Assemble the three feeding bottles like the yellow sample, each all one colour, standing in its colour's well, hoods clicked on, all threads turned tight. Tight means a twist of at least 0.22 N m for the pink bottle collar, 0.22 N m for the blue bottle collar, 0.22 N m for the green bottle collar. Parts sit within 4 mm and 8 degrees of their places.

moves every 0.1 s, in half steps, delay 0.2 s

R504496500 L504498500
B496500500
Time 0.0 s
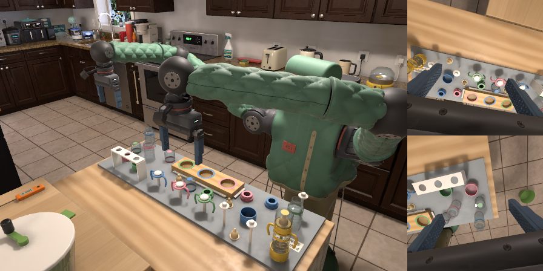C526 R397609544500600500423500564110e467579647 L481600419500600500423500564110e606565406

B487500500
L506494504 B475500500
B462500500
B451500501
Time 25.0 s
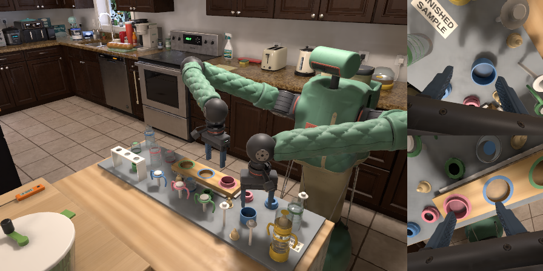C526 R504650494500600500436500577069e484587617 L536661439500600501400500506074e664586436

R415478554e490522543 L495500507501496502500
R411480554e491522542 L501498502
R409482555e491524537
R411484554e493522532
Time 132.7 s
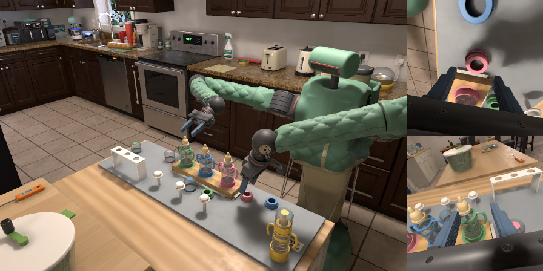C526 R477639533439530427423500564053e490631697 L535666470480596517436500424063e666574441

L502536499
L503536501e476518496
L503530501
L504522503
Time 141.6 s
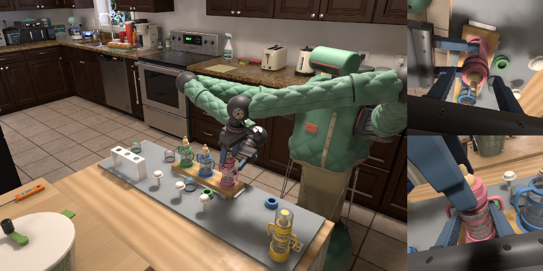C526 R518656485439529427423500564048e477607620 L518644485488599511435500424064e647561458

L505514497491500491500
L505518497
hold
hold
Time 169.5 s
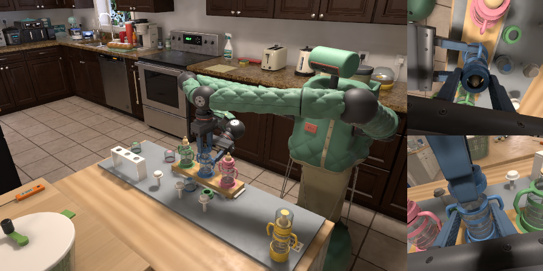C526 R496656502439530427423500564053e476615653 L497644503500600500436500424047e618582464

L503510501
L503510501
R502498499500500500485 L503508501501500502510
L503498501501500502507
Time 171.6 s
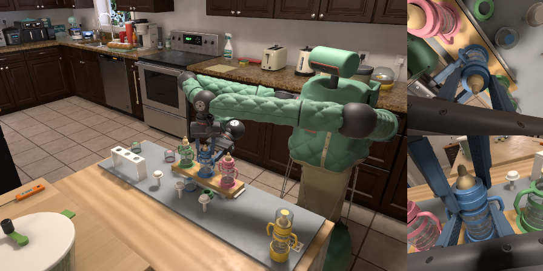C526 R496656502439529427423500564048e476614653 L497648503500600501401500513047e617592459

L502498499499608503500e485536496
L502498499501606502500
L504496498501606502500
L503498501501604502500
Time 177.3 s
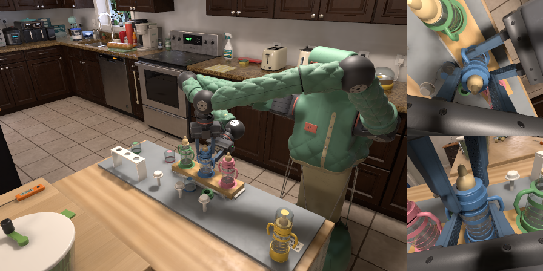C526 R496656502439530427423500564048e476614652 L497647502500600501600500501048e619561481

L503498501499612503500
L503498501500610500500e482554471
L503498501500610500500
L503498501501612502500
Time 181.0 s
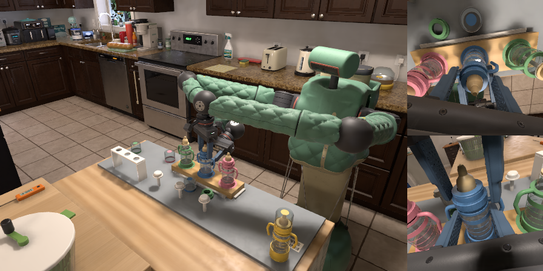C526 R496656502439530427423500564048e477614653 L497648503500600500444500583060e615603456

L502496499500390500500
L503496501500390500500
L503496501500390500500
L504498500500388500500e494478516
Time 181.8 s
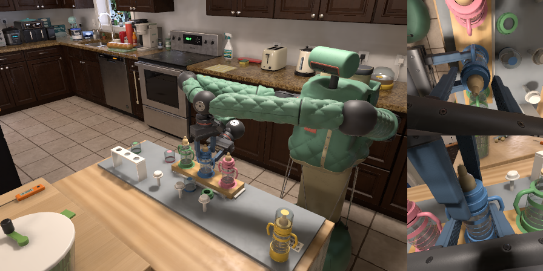C526 R496656502439530427423500564048e476614653 L497648503500600500421500438060e617590460

L504496500500388500500
L503496501500390500500
L503496501500390500500e490472529
L502496499500388500500
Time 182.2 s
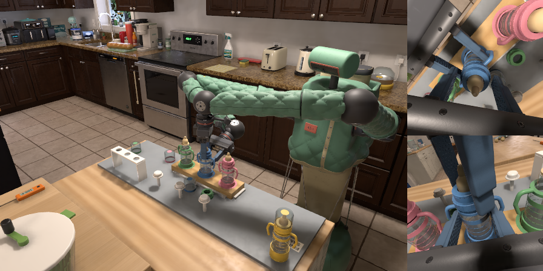C526 R496656502439530427423500564048e477614653 L497648503500600500492500400060e618583464

L503496501500390500500
L504496500500388500500e490472534
L504496500500388500500
L503496501500386500500
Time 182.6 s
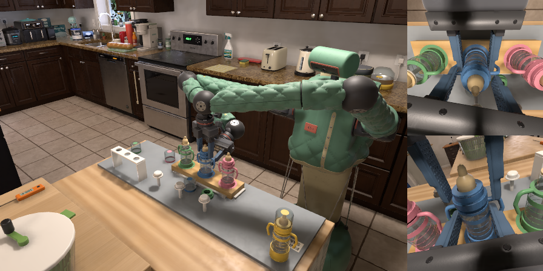C526 R496656502439530427423500564048e477614653 L497648503500600500567500426060e619574469

L503496501500390500500e485474543
L503496501500388500500
L504496500500392500500
L504496500500398500500
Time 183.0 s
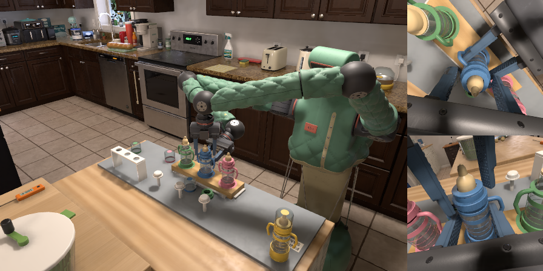C526 R496656502439530427423500564048e477614653 L497648503500600500600500500060e619565477

L502496499500416500500
L502496499500444500500
L503498501501474502500
hold
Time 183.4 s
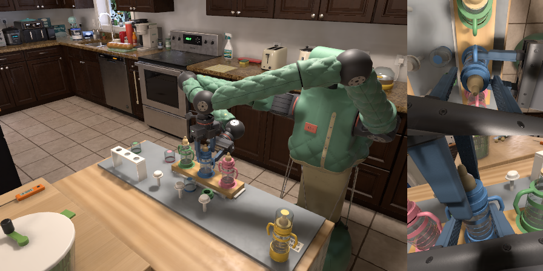C526 R496656502439530427423500564048e477614653 L497648502500600500578500563060e619557486

hold
L504496500500500500478
hold
L503496501
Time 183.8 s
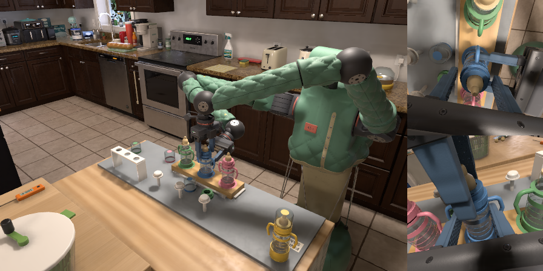C526 R496656502439530427423500564048e477614653 L497648502499600501573500568060e619556487

hold
hold
hold
L503496501500526500500e483522493
L503496501500568500500
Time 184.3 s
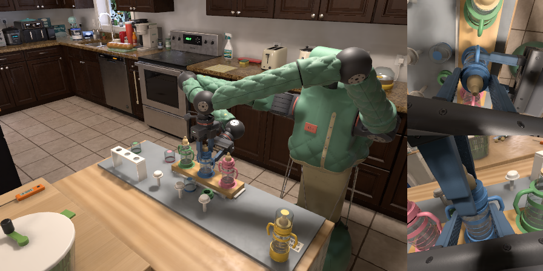C526 R496656502439530427423500564048e477614653 L497648503500600501573500568048e619556488

L503498501500598500500
L504498498500610500500
L504498498501610502500
L503496501499610503500e485554460
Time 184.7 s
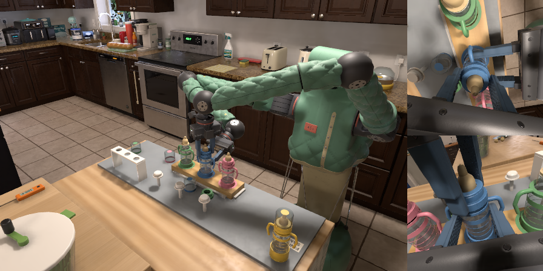C526 R496656502438530427424500564048e476614653 L497648503500600500595500532048e619560482

L504496503499610503500
L504496503501610502500
L503498501501608502500
L502498499501610502500e483552475
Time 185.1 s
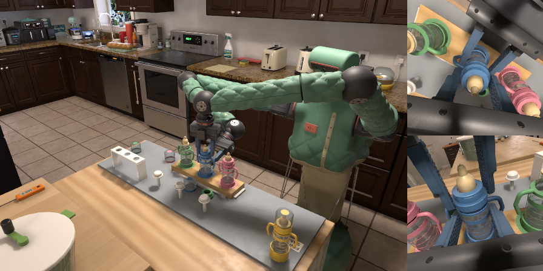C526 R496656502438529427424500564048e476614653 L497648503500600500588500453048e619569473

L502496499501608502500
L503496501501612502500
L503496501501612502500
L503498501501608502500
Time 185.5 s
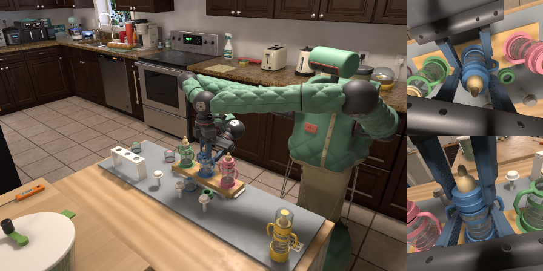C526 R496656502439530427423500564048e477614653 L497648502500600500527500404048e619578467

L501498502501610502500e482548486
L503496501500610500500
L503496501500608500500
L503496501501610502500
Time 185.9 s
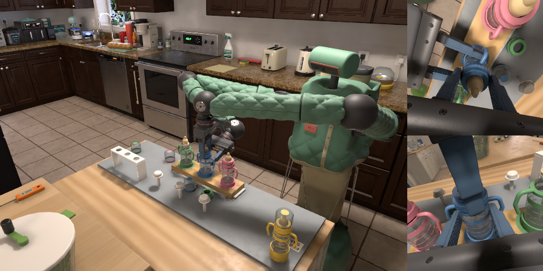C526 R496656502438530427424500564048e477614653 L497648502500600500448500415048e618587462

L503498501501610502500e483542493
L503498501499610503500
L501496502499608503500
L501496502501610502500
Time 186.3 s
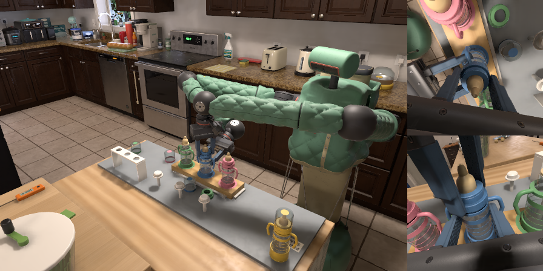C526 R496656502438529427423500564048e477614653 L497648502500600501402500479048e617594459

L503496501501600502500
L503496501499574503500e489522501
L503496501501556502500
L504496503501546502500
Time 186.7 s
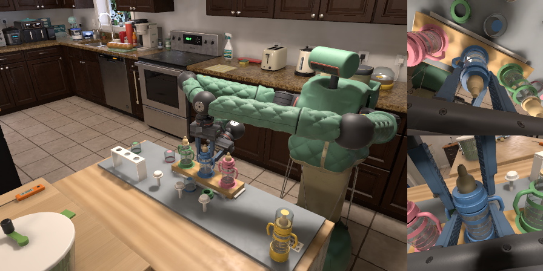C526 R496656502438529427424500565048e477614652 L497648502501600500415500553048e615600457

L503496501500532500500
hold
L503498501500506500500
hold
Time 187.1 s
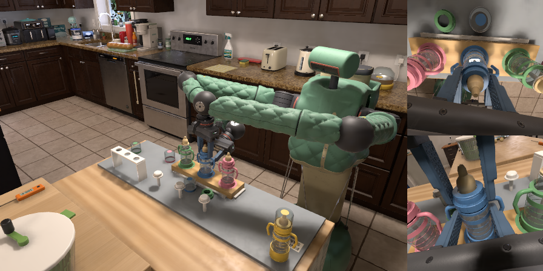C526 R496656502438530428424500565048e476614652 L497648503500600500437500577047e615602456

hold
L504496500
L504496500500506500500
L503496501500512500500
L503496501500518500500
L503498501500516500500
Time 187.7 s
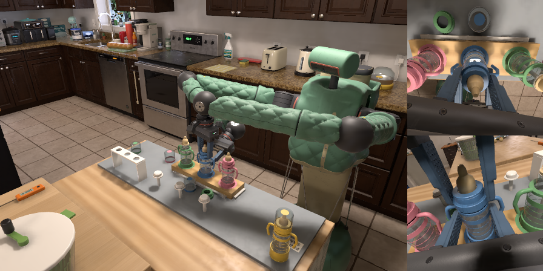C526 R496656502438530428424500565048e476614652 L497648503500600501438500578046e615602456

hold
L504496500
hold
hold
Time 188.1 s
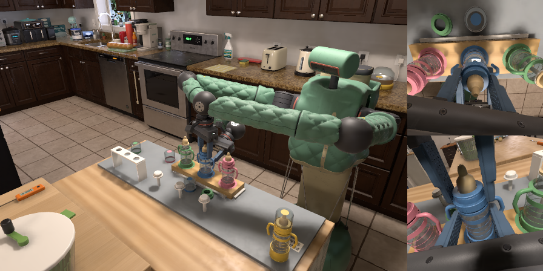C526 R496656502437530428425500566048e476614652 L497648503500600501444500583047e615603456

hold
R504498498500496500510 L503496501500504500513
R504498498500496500506
hold
R503496501
R508494507 L504490500
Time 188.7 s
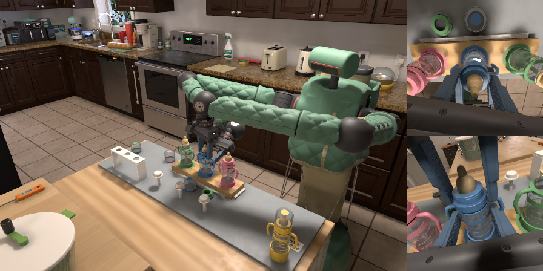C526 R496656502438530427424500565056e476614652 L497648503500600501444500583060e615603456

R517492516 L504474500
R523490525 L504450498
R526488527 L502426495499498503500
R526488527e502502514 L504422480499494503504
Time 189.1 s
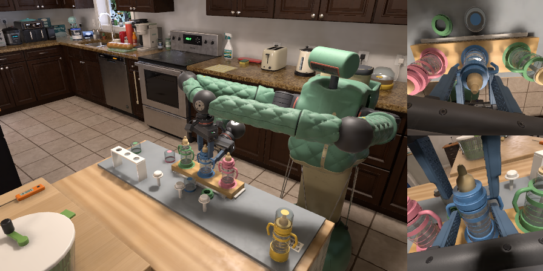C526 R498656503439530427423500564053e477615654 L497646502500600501445500584059e615602456

R525488524e503498512 L506440457500488500500
R516492515 L505474437500482500500
R510496506 L505516427500478500500
L505554427500478500500e507532479
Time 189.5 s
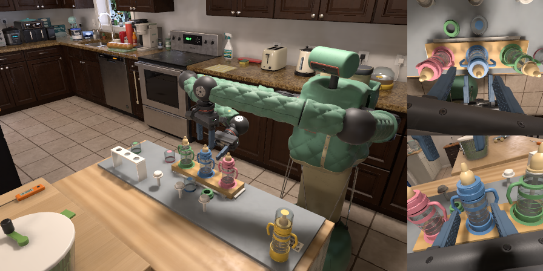C526 R502654509439530427423500564053e477614657 L497632498499600500441499581063e617596458

L505578431500480500500
L505588442500482500500
L504594454500486500500
L502586468500490500500
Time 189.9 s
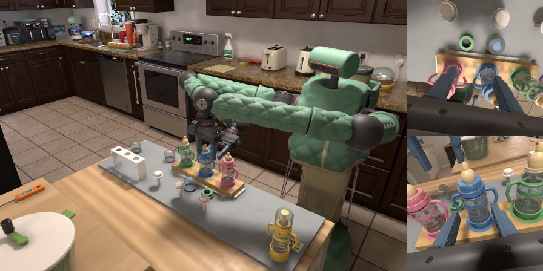C526 R503654510439530427423500564053e478614658 L498642483500600500430499571063e621600452

L504576480500494500500
L504556489
R503496501 L504534494498498501500
L504516498
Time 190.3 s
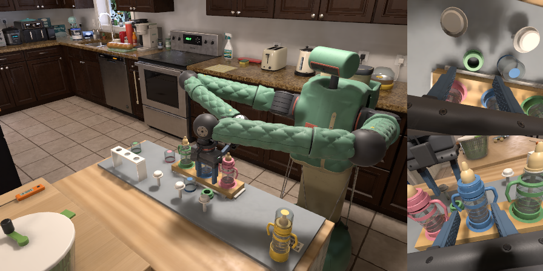C526 R503654510439530427423500564053e478615658 L498661475500600501424499565063e622610447

hold
hold
hold
Le487494511
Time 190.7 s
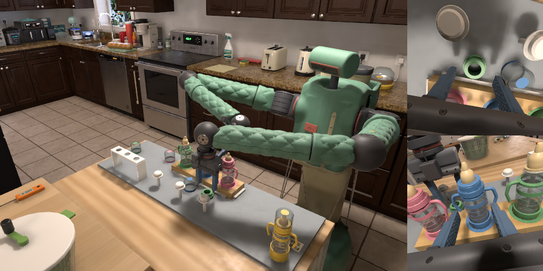C526 R503654510439530427423500564053e478615659 L498667474500600500423500564063e622613447

Le488472517
Le491454522
Le490452525
Le489452528
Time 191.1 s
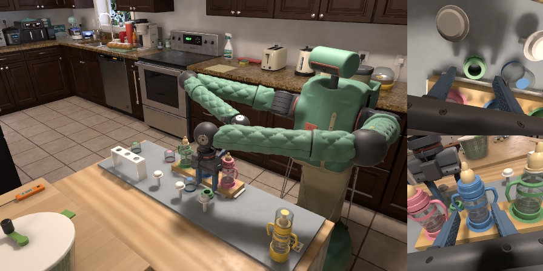C526 R503654510439530427423500564053e478615658 L498667474500600500423500564063e622609448

Le488462526
hold
hold
hold
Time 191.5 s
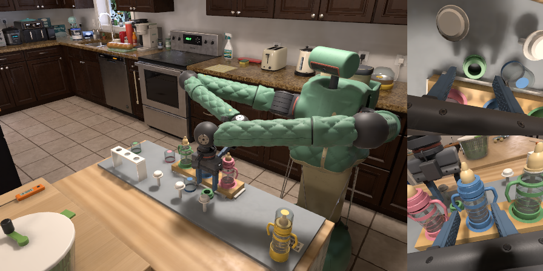C526 R503654510439530427423500564053e478615658 L498666474500600500423500564063e623597452

hold
hold
L503510501
L504524500
L504536500
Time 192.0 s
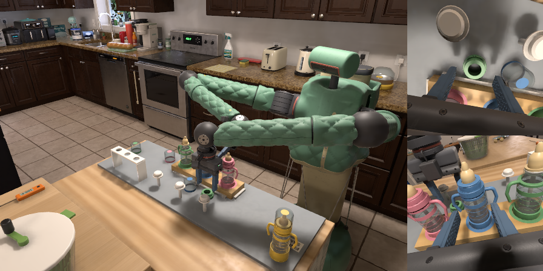C526 R503654510439530427423500564053e478615658 L498667474500600500423500564063e623596452

L504538498e483528502
L503534501e482526504
L501520502e485520505
L503510501e484522503
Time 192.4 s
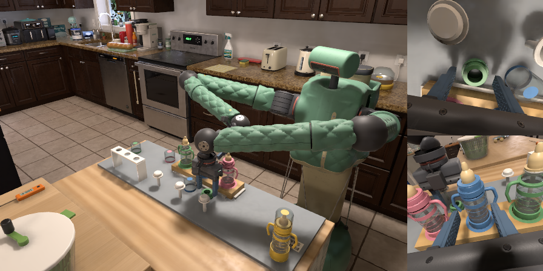C526 R503654510439530427423500564053e478615658 L498674474500600500423500564063e622599451

Le488516503
hold
L504496500500500500478
L503496501
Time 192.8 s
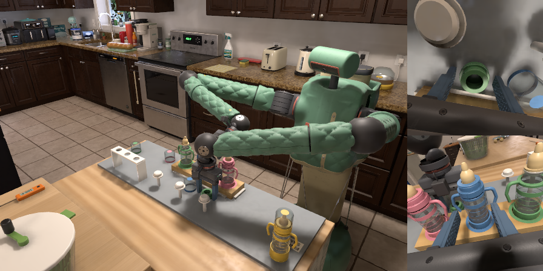C526 R503654510439530427423500564053e478615658 L498677474500600500423500564063e622601451

hold
hold
hold
hold
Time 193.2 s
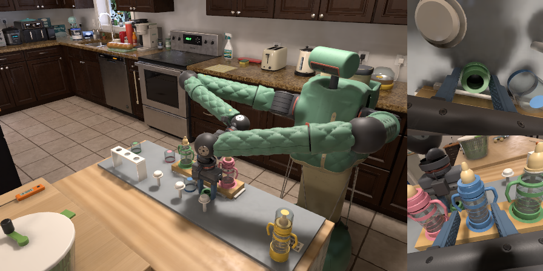C526 R503654510439530427423500564053e478615658 L498677474500600500423500564047e622600451

R501496502 L504494500
R488496512 L503484501
R471496527 L503468501
R455496544 L500446504500498500500
R444496554e521540590 L500428509500494500500
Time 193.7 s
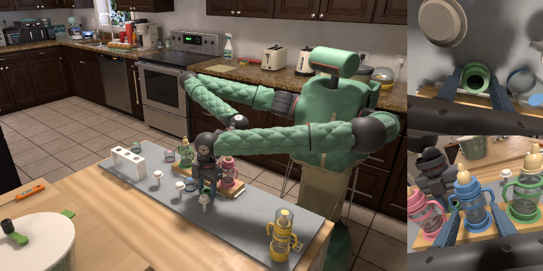C526 R501654512439530427423500564053e478616661 L498675474500600500423500564047e622600451

R439496558e527542593 L497414517500488500500
R442496555e528540586 L494408520500484500500
R454498542 L489410528500478500500
R471498527 L486418536501472502500
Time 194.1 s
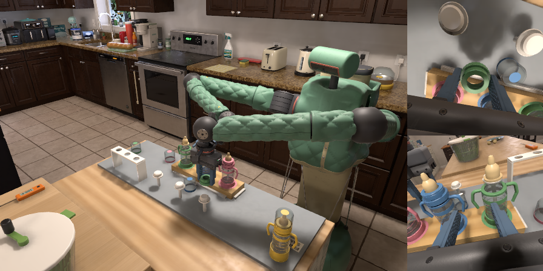C526 R488654523439530427423500564053e482624679 L497660477500600500420500559047e622594454

R486496513 L484430541500468500500e469472546
R497496504 L483440544500466500500e463474549
L480450547500466500500e462480550
L482456546501466502500
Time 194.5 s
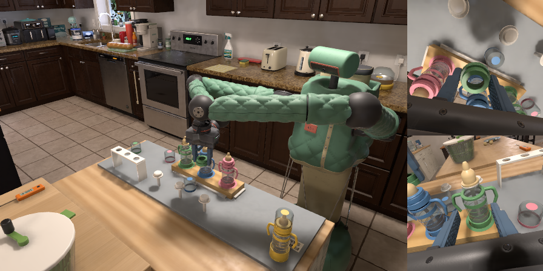C526 R482654528439530427423500564053e486629690 L493644484500600500409500541047e620585461

L481458549501464502500
L482458546500466500500
L483460548500466500500
L480460547500464500500
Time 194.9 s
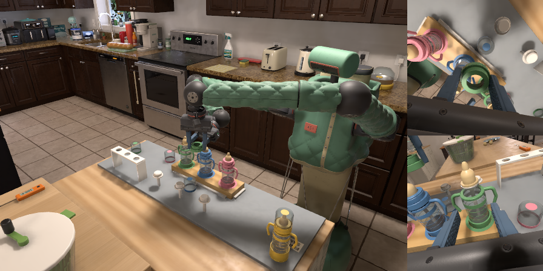C526 R482654528439530427423500564053e486629690 L488635494500600500401499516047e615578470

L480460547500464500500
L482460546500466500500
L482462546501466502500e465492557
L482464546501464502500
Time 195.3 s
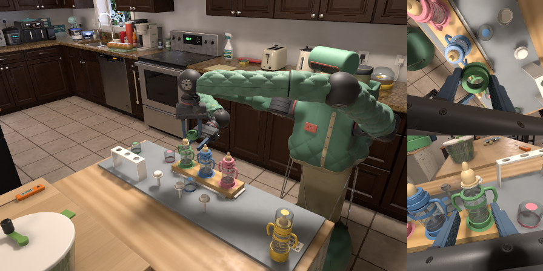C526 R482654528439530427423500564053e486629690 L484627504500600500401500490047e610574479

L482470546500464500500
L483480548500466500500
L485506538500472500500
L490528529500478500500
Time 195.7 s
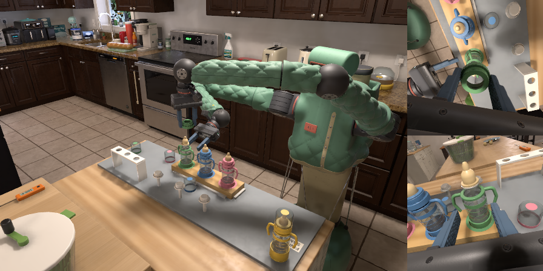C526 R482654528439530427423500564053e486629690 L479621514500600501407500464047e605570490

L495544518501486502500
L499550512501492502500
L503540505
L504526505500498500500
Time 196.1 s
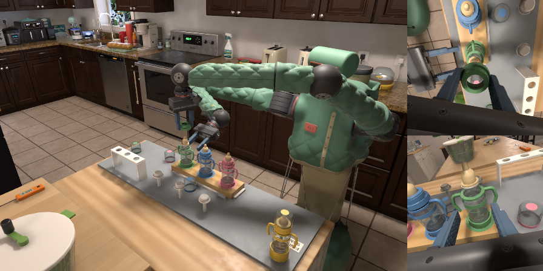C526 R482654528439530427423500564053e486629689 L476628520500600501413500451047e602571494

L503510501
L503502501
hold
hold
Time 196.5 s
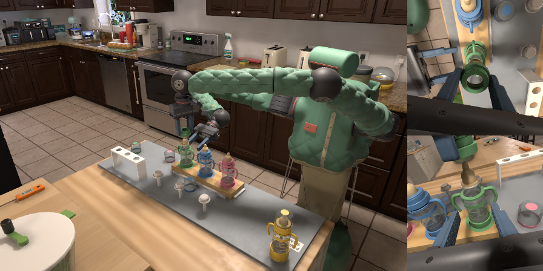C526 R482654528439530427423500564053e486629690 L476633521500600501413500450047e601573492

hold
R496498491 L503504501
R487500482 L503510501
R485504478 L502520499
R485504478 L502528499e481522507
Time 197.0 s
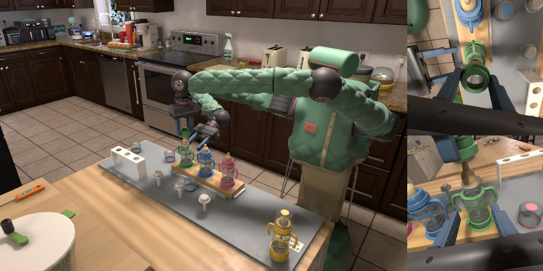C526 R482654527439530427423500564053e486629689 L476634521500600501413500450047e601574492

R486502480 L504530500
R490500483 L505524502
R490500485 L504518500
R491500486 L503514501
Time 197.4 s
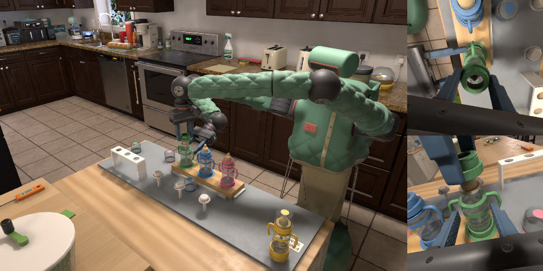C526 R478655523439530427423500564053e484627685 L476640521500600501413500450047e601575492

R496500491 L503514501
L504514503
L504510500
L504508500
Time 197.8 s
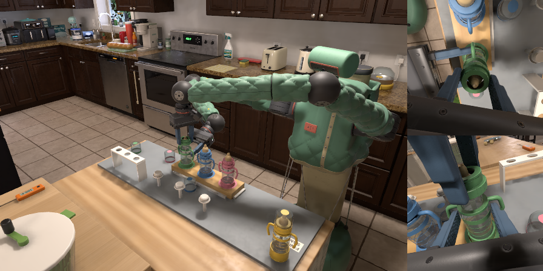C526 R476656520439530427423500564053e483626682 L476644521500600501413500450047e600577491

R503496501 L504510500
R502498499501500502485 L502510499500500500510
L502508499500500500507
hold
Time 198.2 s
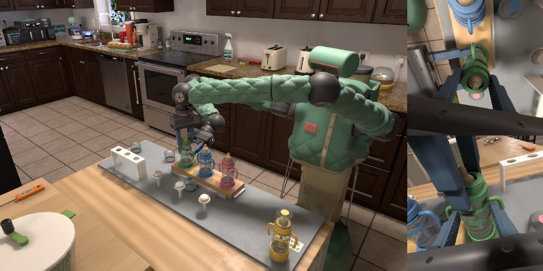C526 R476656520439530427423500564053e483626682 L476646521500600500413500450047e600577490

R503496501
hold
L504496500500500500487
hold
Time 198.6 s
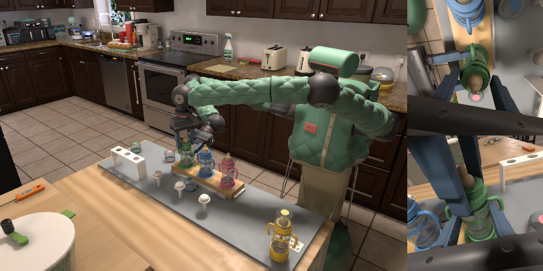C526 R475656520438530427423500564048e483626682 L476647521500600500413500450054e600578490

hold
hold
L503498501500522500500
L503498501500564500500
L504498500500592500500e481544489
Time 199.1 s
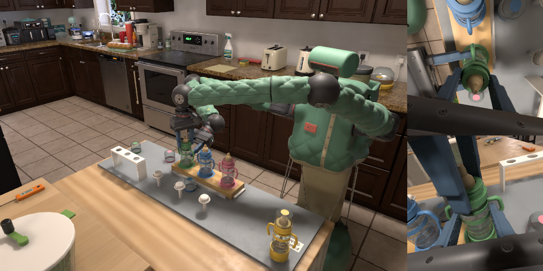C526 R475656520439530427423500564048e483626682 L476647521500600500413500450047e600578490

L504498500501604502500
L504498500501606502500
L504498500500604500500e481542493
R504496500 L504498500500604500500
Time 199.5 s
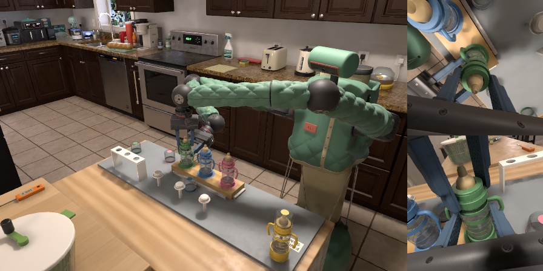C526 R475656520438530427424500564048e483626682 L476647521500600500400500507047e599583486

L503498501499606503500
L502498499499604503500
L502498499500604500500e482540500
L503498501500594500500
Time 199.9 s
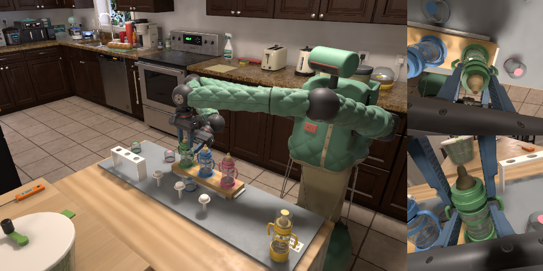C526 R475656520438530427424500564048e483626682 L476647521500600500433500575047e598589482

L503498501501578502500
L503498501501554502500
hold
hold
